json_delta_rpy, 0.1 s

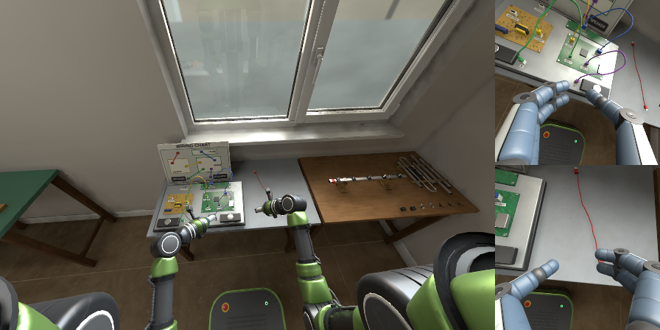R 515 -143 902, 55 -3 -84, 20 -97 17, 49, tips 0 -34 132, 12 31 132, -12 34 135. L 442 160 954, 62 -5 -79, 22 -95 23, 24, tips 0 21 145, 12 -20 147, -12 -20 146. Base. Camera 110 -6 1668, 67 -5 -74, -7 -100 0

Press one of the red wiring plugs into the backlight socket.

{"right": {"position": {"x": 2.7, "y": -11.8, "z": -11.6}, "rotation": {"roll": -0.8, "pitch": 3.4, "yaw": 0.6}, "grip": 0.25, "thumb": {"thumb_x": 0.0, "thumb_y": 4.1, "thumb_z": 0.1}, "index": {"index_x": 0.0, "index_y": -4.0, "index_z": 0.5}, "middle": {"middle_x": 0.0, "middle_y": -3.9, "middle_z": 0.1}}}
